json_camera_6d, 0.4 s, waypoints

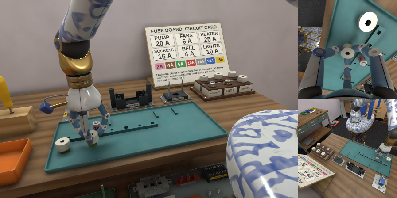R -163 100 553, 4 91 41, -16 -40 90, 31, tips 0 -22 146, 20 12 146, -22 12 146. Base. Camera 371, -4 -90 -43
{"arm": {"position": [-0.163, 0.100, 0.553], "rotation": [-0.987, 0.101, -0.125, -0.156, -0.403, 0.902], "gripper": 0.031, "thumb": [0.000, -0.022, 0.146], "index": [0.020, 0.012, 0.146], "middle": [-0.022, 0.012, 0.146]}, "base": [0.000, 0.000, 0.000]}

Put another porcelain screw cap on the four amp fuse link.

{"arm": {"position": [-0.131, 0.027, 0.545], "rotation": [-0.868, 0.239, -0.435, -0.495, -0.343, 0.798], "gripper": 0.016, "thumb": [0.000, -0.003, 0.137], "index": [-0.003, -0.003, 0.132], "middle": [0.002, -0.001, 0.132]}, "base": [0.000, 0.000, 0.000]}
